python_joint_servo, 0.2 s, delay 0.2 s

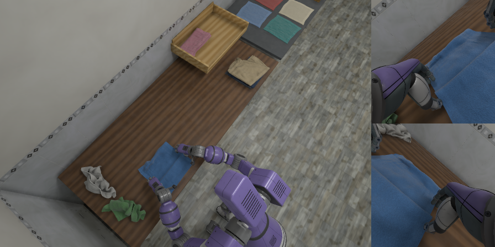R joints 57 21 -28 99 20 -77 21, 586 -125 51, 6 1 -100, 98 18 6, 51, tips 15 14 124, 21 80 125, 4 79 125, -13 80 121. L joints 58 26 -29 100 23 -76 22, 585 145 50, 6 -1 -100, -98 17 -6, 51, tips 15 -14 124, 21 -80 125, 4 -80 125, -12 -80 122. Torso joints 418. Base. Camera 311 231 1583, 24 -33 -91, -79 -62 2
right.servo_j([1.000, 0.373, -0.489, 1.736, 0.346, -1.350, 0.361])
right.gripper.move(0.051)
right.move_thumb(0.015, 0.014, 0.124)
right.move_index(0.021, 0.080, 0.125)
right.move_middle(0.004, 0.079, 0.125)
right.move_ring(-0.013, 0.080, 0.121)
left.servo_j([1.007, 0.448, -0.508, 1.746, 0.402, -1.326, 0.389])
left.gripper.move(0.051)
left.move_thumb(0.015, -0.014, 0.124)
left.move_index(0.021, -0.080, 0.125)
left.move_middle(0.004, -0.080, 0.125)
left.move_ring(-0.012, -0.080, 0.122)
torso.move(0.418)
base.move(0.000, 0.000, 0.000)

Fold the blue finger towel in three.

right.servo_j([1.137, 0.319, -0.491, 1.603, 0.365, -1.425, 0.350])
left.servo_j([1.144, 0.394, -0.512, 1.613, 0.432, -1.398, 0.364])
left.move_middle(0.004, -0.079, 0.125)
